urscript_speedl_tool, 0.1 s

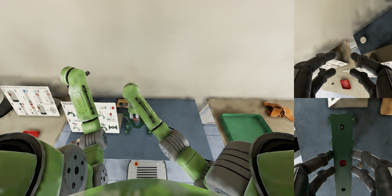R -80 630 310, 0 100 1, 2 -1 100, 29, tips 18 -23 146, 18 23 146, -18 22 146, -18 -23 146. L -462 480 444, -55 71 45, 60 71 -38, 28, tips 18 22 147, 18 -22 147, -18 -22 147, -18 22 147. Base. Head 0 54. Camera 889, 0 81 58, 100 0 0

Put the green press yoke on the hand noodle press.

speedl(in_tool([-0.003, 0.003, 0.023, 0.00, 0.00, 0.00]), a=5) # right
rq_move(225) # right
set_thumb([0.000, 0.000, 0.000]) # right
set_index([0.000, 0.000, 0.000]) # right
set_middle([0.000, 0.000, 0.000]) # right
set_ring([0.000, 0.000, 0.000]) # right
speedl(in_tool([0.000, 0.000, 0.000, 0.00, 0.00, 0.00]), a=5) # left
rq_move(200) # left
set_thumb([0.000, 0.000, 0.000]) # left
set_index([0.000, 0.000, 0.000]) # left
set_middle([0.000, 0.000, 0.000]) # left
set_ring([0.000, 0.000, 0.000]) # left
set_base([0.000, 0.000, 0.00])
set_head([0.00, 0.00])
